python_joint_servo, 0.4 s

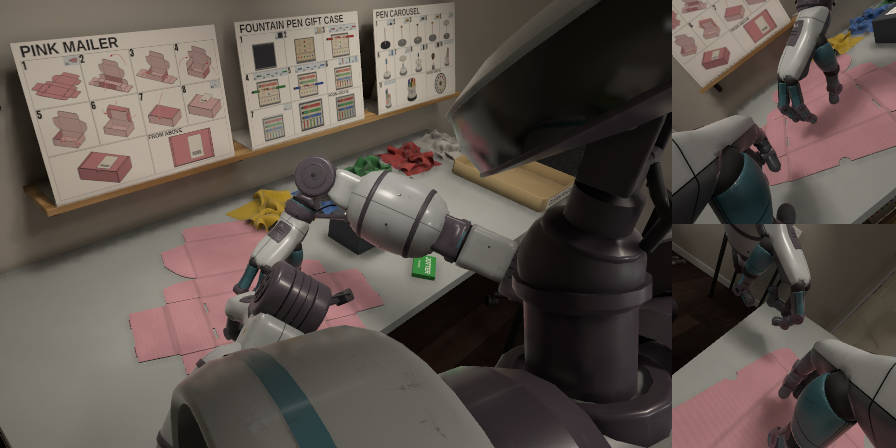R joints 77 29 -55 80 92 -84 -69, 729 -64 62, 0 1 -100, -31 95 1, 48, tips 22 32 155, 29 94 156, 6 107 154. L joints 42 16 -39 128 -7 -109 49, 574 37 83, 2 2 -100, -98 -20 -3, 28, tips 25 -25 133, 25 -92 135, 8 -54 93. Torso joints 476. Base. Camera -42 268 763, 73 -43 -52, -45 -89 10
right.servo_j([1.347, 0.512, -0.954, 1.395, 1.597, -1.466, -1.210])
right.gripper.move(0.048)
right.move_thumb(0.022, 0.032, 0.155)
right.move_index(0.029, 0.094, 0.156)
right.move_middle(0.006, 0.107, 0.154)
left.servo_j([0.731, 0.279, -0.683, 2.241, -0.114, -1.895, 0.850])
left.gripper.move(0.028)
left.move_thumb(0.025, -0.025, 0.133)
left.move_index(0.025, -0.092, 0.135)
left.move_middle(0.008, -0.054, 0.093)
torso.move(0.476)
base.move(0.000, 0.000, 0.000)

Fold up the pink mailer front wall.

right.servo_j([1.346, 0.533, -0.919, 1.343, 1.628, -1.458, -1.230])
right.gripper.move(0.073)
right.move_thumb(0.022, 0.009, 0.153)
right.move_index(0.029, 0.101, 0.154)
right.move_middle(0.006, 0.097, 0.154)
left.servo_j([0.761, 0.342, -0.566, 2.182, 0.081, -1.820, 0.740])
left.move_middle(0.008, -0.054, 0.094)
